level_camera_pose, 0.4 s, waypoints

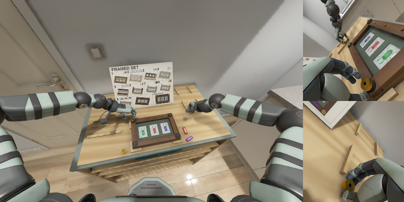R 278 579 434, 0 100 0, 8 0 100, 17, tips 13 27 103, 20 56 105, 5 55 104, -8 34 53. L -128 508 336, 13 99 3, -96 13 -26, 27, tips 12 -19 104, 21 -58 105, 5 -59 105, -9 -36 47. Base. Head 0 47. Camera 1450, 0 74 68, 100 0 0
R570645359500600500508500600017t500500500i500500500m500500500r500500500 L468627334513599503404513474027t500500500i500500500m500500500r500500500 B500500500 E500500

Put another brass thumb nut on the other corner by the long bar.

R567640358500600499495501600001t502521492i499487496m500490496r500500498 L443621335504600501428503431032t500503500i499496500m500497500r500502507
